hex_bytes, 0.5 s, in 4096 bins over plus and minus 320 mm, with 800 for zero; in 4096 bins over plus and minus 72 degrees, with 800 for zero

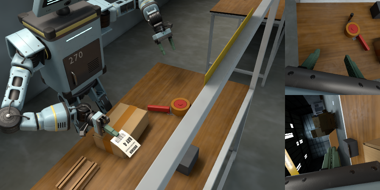R -195 778 656, 79 16 -59, -12 99 10, 0. L 91 714 1236, 33 84 -43, -80 0 -60, 70. Base. Camera 967, -6 65 76, 100 10 0

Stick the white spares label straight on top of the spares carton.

800800800800800800FFF8008008008008008005D25CA634798
